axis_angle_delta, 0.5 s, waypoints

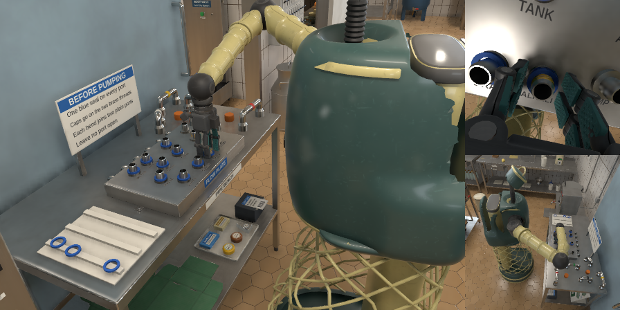R 501 -173 71, -1 0 -100, -19 -98 0, 48. Base. Camera 51 925 750, 27 -81 -51, -96 -28 -6

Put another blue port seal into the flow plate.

position: 0.3 0.4 2.6; rotation: 0.62 -0.78 0.08 0.1
base: 0.0 0.0 0.0
